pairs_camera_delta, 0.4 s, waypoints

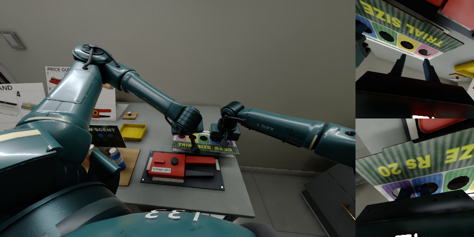R 193 123 558, 2 69 72, -99 -8 11, 20. L 38 55 526, 5 24 97, -100 9 3, 46. Base. Head 32 39. Camera 1319, 0 -78 -62

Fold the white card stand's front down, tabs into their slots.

R: position x=+0 y=+17 z=+3 rotation rx=+1.0 ry=+0.1 rz=-0.8 grip=-8 | L: position x=-17 y=-6 z=-6 rotation rx=-8.9 ry=-13.7 rz=-27.8 grip=+58 | base forward=+0 left=+0 turn_left=+0.0
